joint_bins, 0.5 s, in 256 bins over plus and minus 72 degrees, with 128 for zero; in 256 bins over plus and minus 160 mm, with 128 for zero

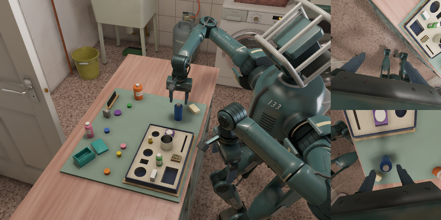R joints 122 69 -119 125 -80 84 -12, 363 -284 132, 1 1 -100, 91 -42 0, 58. L joints 126 52 -96 115 -61 101 -116, 362 206 278, 0 0 -100, 0 -100 0, 110. Torso joints 388. Base. Camera 663 706 1024, -17 -71 -68, -97 24 -1

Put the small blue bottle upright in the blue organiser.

129 128 123 129 126 124 128 135 128 128 128 128 128 128 128 255 128 128 128 128
